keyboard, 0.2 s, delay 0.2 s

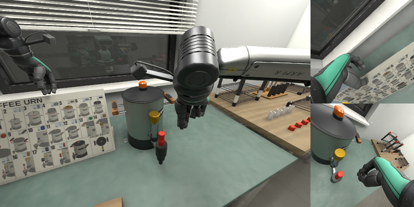R 81 213 263, 1 100 0, 37 0 93, 0, tips 16 44 123, 24 52 126, 7 52 125, -10 41 61, -21 40 55. L -445 173 430, 9 96 -26, 33 -28 -90, 30, tips 15 -24 125, 24 -70 126, 6 -70 126, -10 -40 66, -21 -39 59. Base. Head 0 12. Camera 1195, 0 48 88, 100 0 0

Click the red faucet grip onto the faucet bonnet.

R> d13 r2 s2 thumb 0 -8 1 index 1 8 2 middle 1 6 1 ring 0 0 2 little 0 0 1 L> r18 s2 z8 thumb 0 4 0 index 0 -3 0 middle -1 -3 0
